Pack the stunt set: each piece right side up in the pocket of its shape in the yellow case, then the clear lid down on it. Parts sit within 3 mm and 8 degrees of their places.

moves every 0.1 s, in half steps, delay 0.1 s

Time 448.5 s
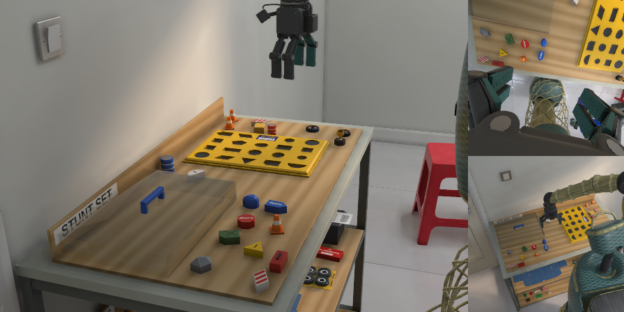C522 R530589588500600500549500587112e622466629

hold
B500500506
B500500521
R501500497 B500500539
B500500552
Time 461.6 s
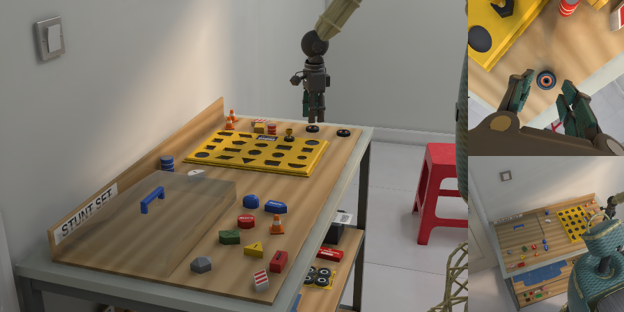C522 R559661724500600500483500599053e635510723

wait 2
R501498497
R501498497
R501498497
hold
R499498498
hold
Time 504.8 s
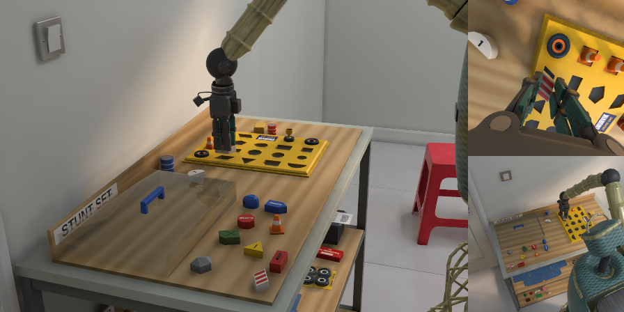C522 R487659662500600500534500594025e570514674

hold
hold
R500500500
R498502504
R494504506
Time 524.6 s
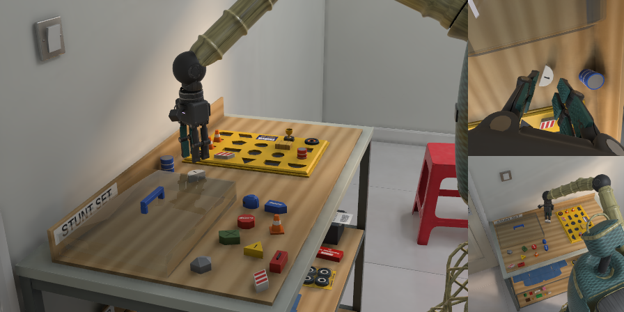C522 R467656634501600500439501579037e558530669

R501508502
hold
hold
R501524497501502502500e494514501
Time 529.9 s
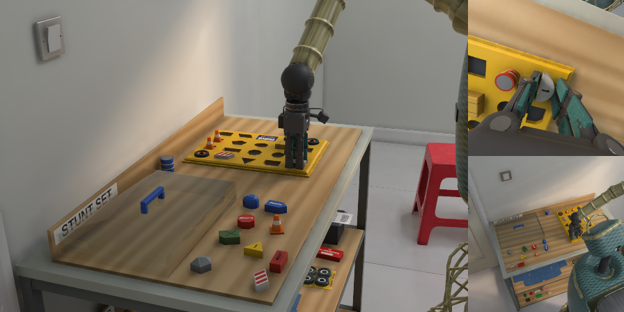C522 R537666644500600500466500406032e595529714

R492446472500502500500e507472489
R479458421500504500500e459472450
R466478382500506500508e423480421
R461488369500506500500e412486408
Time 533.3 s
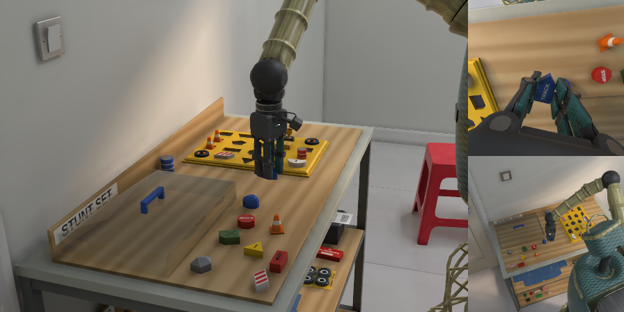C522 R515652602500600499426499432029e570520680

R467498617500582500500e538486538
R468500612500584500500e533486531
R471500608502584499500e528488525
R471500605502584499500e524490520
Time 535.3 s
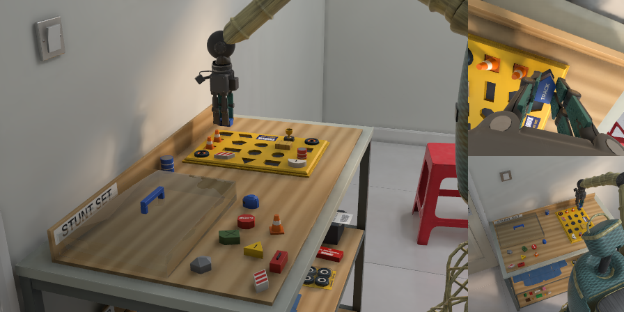C522 R486660713500600500534500594029e580529701

R501508497
hold
hold
R499500498
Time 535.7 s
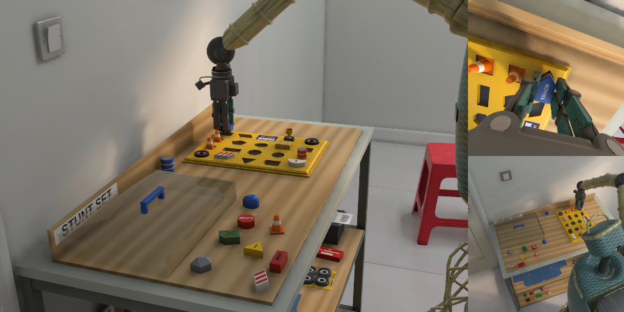C522 R486662713500600500534500594029e580530701

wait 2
R499500498
R501506497
R501510497501502502500
R500510500
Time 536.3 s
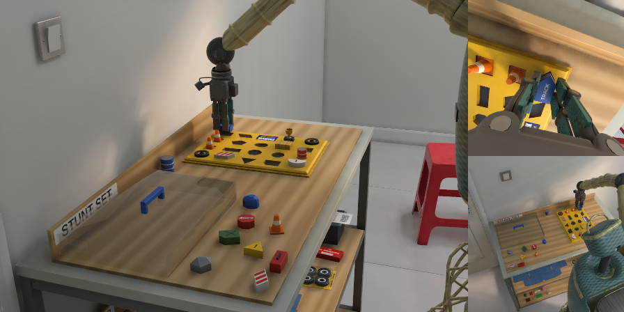C522 R486663712500600500534500594029e579530701

R500506500500500500500
R502506499
R502508499
R500508500
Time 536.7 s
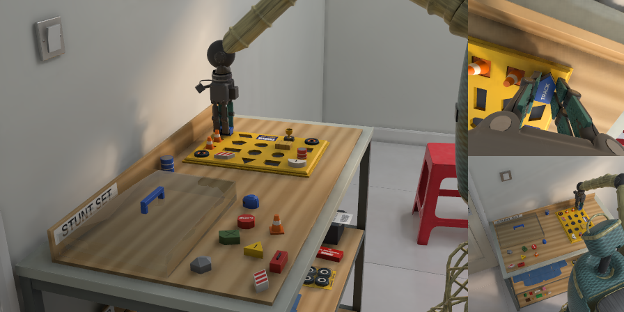C522 R486665713500600500535500594029e579531701

R499508498
R499508498
R499506498
hold
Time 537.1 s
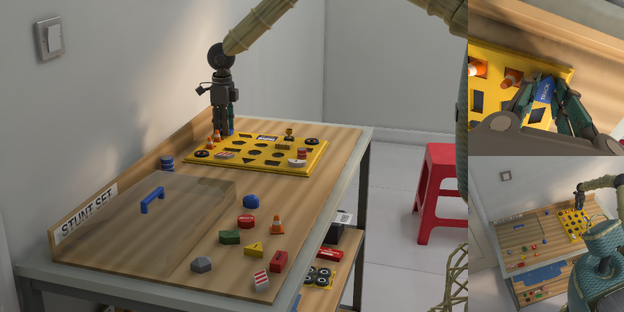C522 R485666713500600500535500594029e578532701

hold
R502500499500500500510
R502500499500500500507
hold
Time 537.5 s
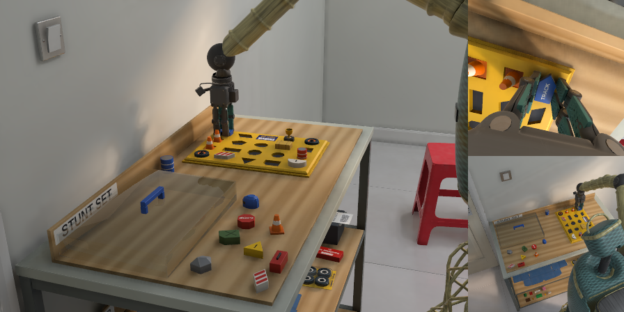C522 R486667712500600500535500594038e578532700

R500500500
R500486500
R499460498e518480506
R495434489
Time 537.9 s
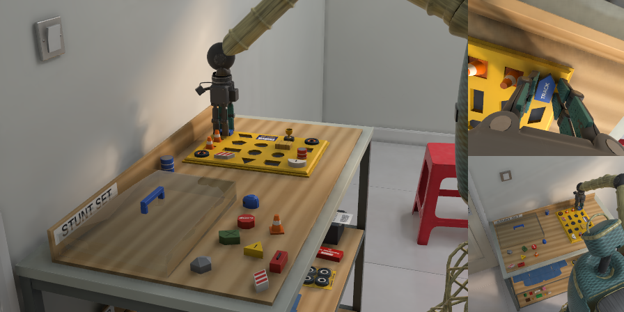C522 R485663713500600500535500594036e579531701

R487416475
R470426448500500500510
R451456417
R441486398e452500442
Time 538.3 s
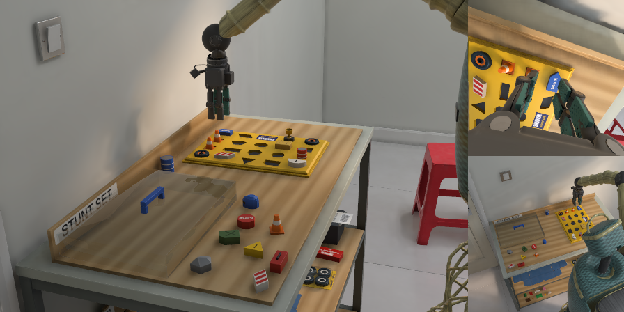C522 R479649702500600500535500594046e578523694

R436498394e449510440
R436498394e446514437
R438498393
R438498393
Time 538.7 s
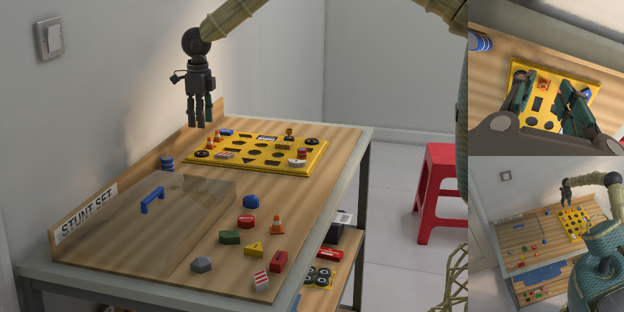C522 R466648680500600500535500594046e567525680

R439502394
R442502399
R448502410e461528444
R455502424
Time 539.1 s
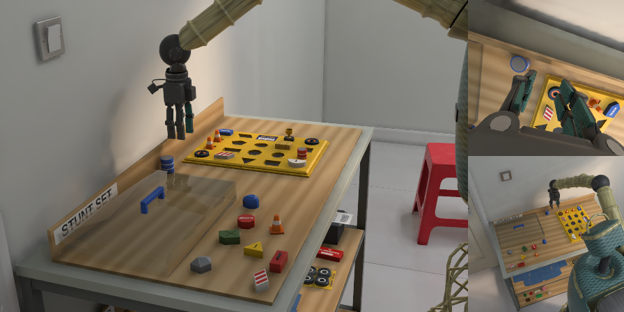C522 R454649660501600500535499594046e559529668

R463504441498502501500
R476506458
R486506473
R493504488
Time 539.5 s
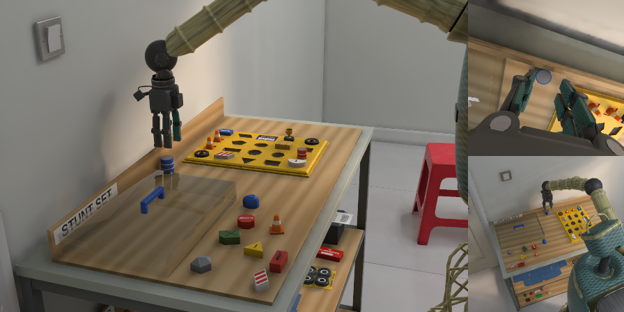C522 R447650648500600500536500593046e552535659

R498502497
hold
hold
hold
R507504496
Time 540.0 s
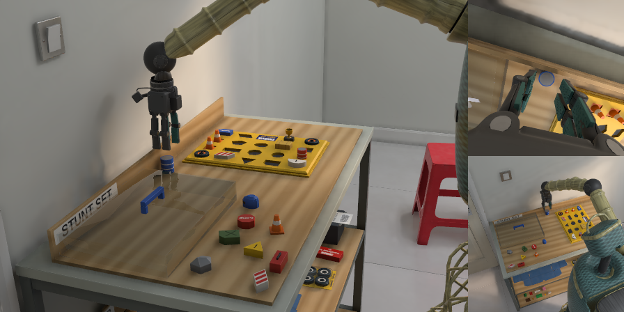C522 R447650648500600500536500593046e552535659

R513518494
R511552495
R506582499
R500580500
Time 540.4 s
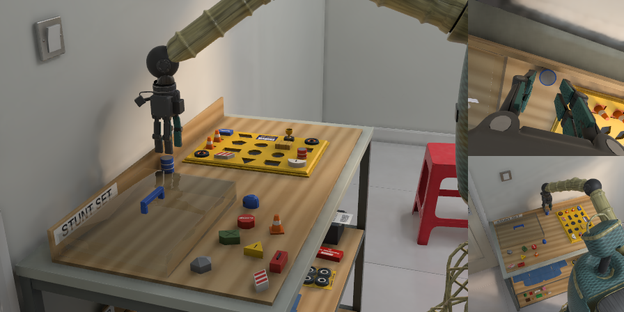C522 R449658647500600500535500593046e550539658

R498554501500500500481e490534504
R502522499e496516505
Re499504503
hold
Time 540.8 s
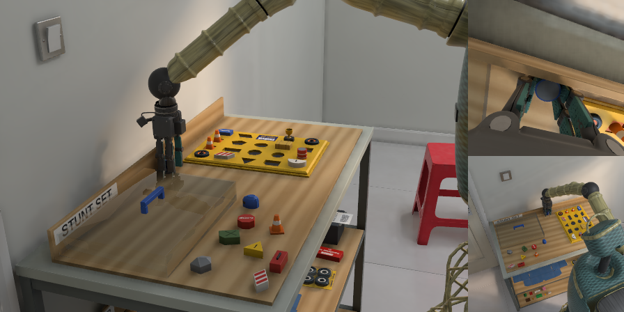C522 R449668647500600500535500594035e549544659

hold
hold
R504476500
R517452504
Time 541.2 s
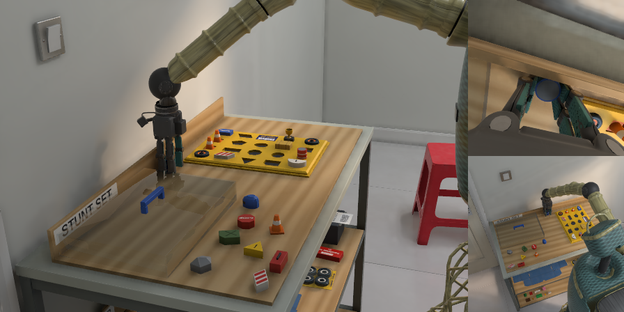C522 R449667647500600500535500593035e549542659

R552440512
R590450519
R612466525e562408544
R619482525e564418542
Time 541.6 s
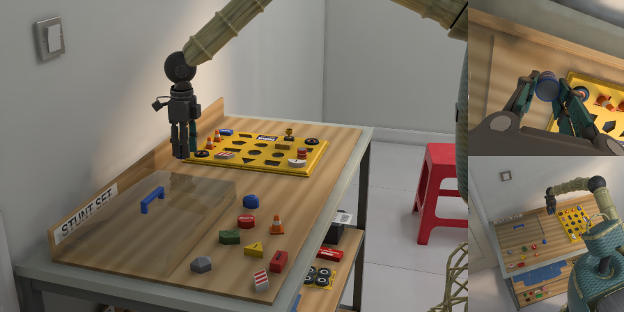C522 R466656651499600500536500593035e560524665

R622492525e561428537
R622496525e560434531
R622500525e557440528
R622500525e558444525
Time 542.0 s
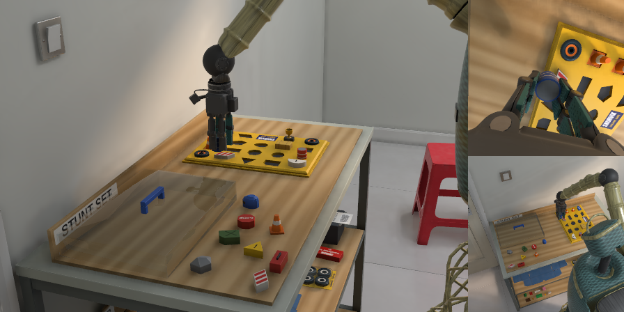C522 R488655656499600500536501593035e569512670

R622502525e556450522
R619504525e552454519
R608506522502498499500e544462515
R595510521e535472511
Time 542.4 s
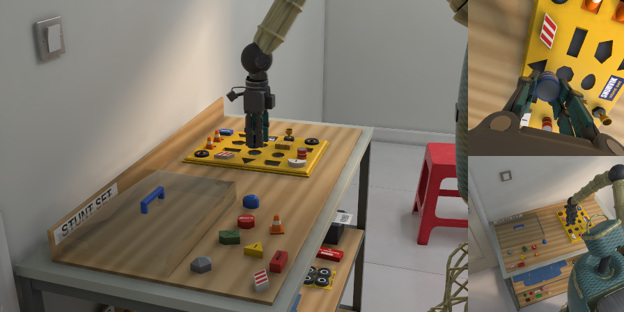C522 R516656662499600500535500594035e584499676

R573518516e521484503
R550520512e506496501
R525520506e494504499
R507518500e489508497
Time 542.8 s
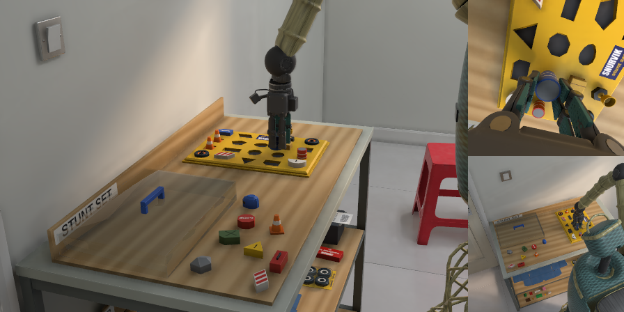C522 R528660664499600500535500594035e586497676

R502512499e492508498
Re497502499
hold
hold
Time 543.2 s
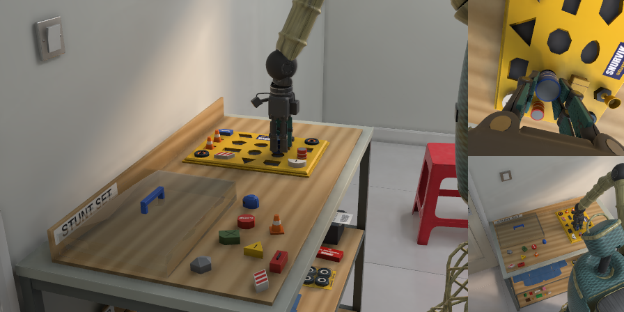C522 R528661664500600500535500594035e585498676

hold
R500504500
R500508500
R500510500
R500510500
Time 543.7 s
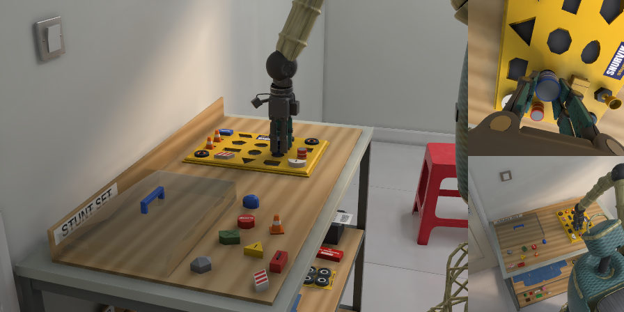C522 R528662664500600500535500594035e585499676

R500510500
R500508500
R499508498
R499508498
